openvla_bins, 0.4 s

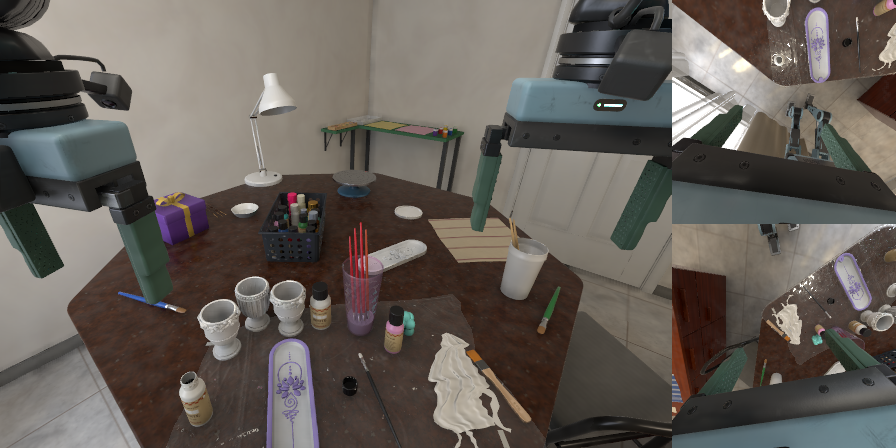R 197 0 287, 0 88 47, -96 -13 24, 110. L -200 40 260, 0 88 47, 96 13 -24, 110. Base. Head 16 28. Camera 496, 0 -88 -47

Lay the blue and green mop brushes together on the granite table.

128 128 128 128 128 128 255 128 128 128 128 128 128 255 200 145 133 128 128
